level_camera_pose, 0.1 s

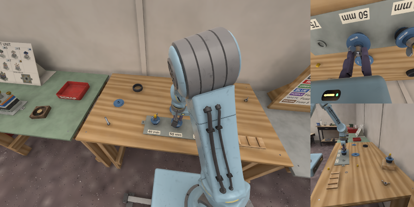R 110 575 392, 0 100 -1, -100 0 6, 19. Base. Camera 653, 0 76 66, 100 0 0
R528644348500600499400500506019 B500500500

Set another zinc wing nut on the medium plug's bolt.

R528644349500600499410500544000
